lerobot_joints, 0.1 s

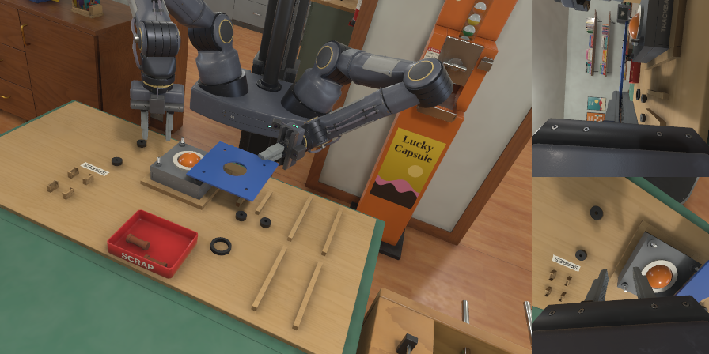R joints 20 42 41 88 -49 72 15, 516 -187 116, 0 0 -100, -36 93 0, 40. L joints 31 63 24 134 -41 -74 47, 474 67 97, 85 -52 0, 0 0 -100, 4. Torso joints 537. Base. Camera 1283 116 634, -81 -3 -59, -17 97 18
{"right_j1.pos": 20.3, "right_j2.pos": 42.0, "right_j3.pos": 41.2, "right_j4.pos": 88.3, "right_j5.pos": -48.6, "right_j6.pos": 71.7, "right_j7.pos": 14.8, "right_grip.pos": 36, "left_j1.pos": 31.4, "left_j2.pos": 62.9, "left_j3.pos": 24.0, "left_j4.pos": 133.5, "left_j5.pos": -41.3, "left_j6.pos": -74.3, "left_j7.pos": 47.1, "left_grip.pos": 3, "t1.pos": 537.3, "forward.pos": 0.0, "left.pos": 0.0, "turn_left.pos": 0.0}

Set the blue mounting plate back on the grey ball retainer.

{"right_j1.pos": 25.4, "right_j2.pos": 42.1, "right_j3.pos": 38.8, "right_j4.pos": 85.2, "right_j5.pos": -48.1, "right_j6.pos": 70.5, "right_j7.pos": 10.8, "right_grip.pos": 36, "left_j1.pos": 24.2, "left_j2.pos": 69.6, "left_j3.pos": 27.3, "left_j4.pos": 133.6, "left_j5.pos": -33.5, "left_j6.pos": -79.9, "left_j7.pos": 39.7, "left_grip.pos": 0, "t1.pos": 537.3, "forward.pos": 0.0, "left.pos": 0.0, "turn_left.pos": 0.0}
